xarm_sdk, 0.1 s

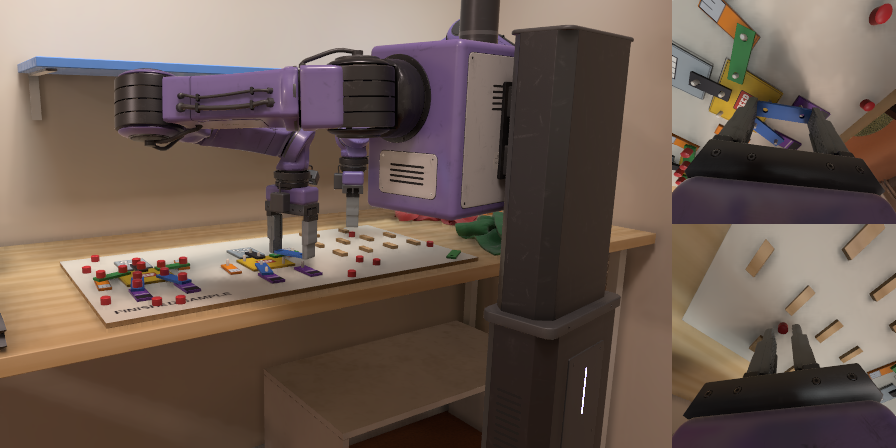R 490 -163 49, 0 0 -100, -70 71 0, 24. L 364 125 47, 0 0 -100, -98 -21 0, 71. Base. Camera -518 834 321, 72 -67 -19, -68 -73 1
right.set_servo_cartesian([490.3, -162.8, 48.7, -179.8, 0.2, -135.4])
right.set_gripper_position(220)
left.set_servo_cartesian([364.2, 125.4, 47.0, -180.0, 0.2, -77.7])
left.set_gripper_position(645)
base.move(0.0, 0.0, 0.0)

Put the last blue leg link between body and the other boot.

left.set_servo_cartesian([363.4, 123.6, 43.4, -180.0, 0.0, -77.7])
left.set_gripper_position(554)
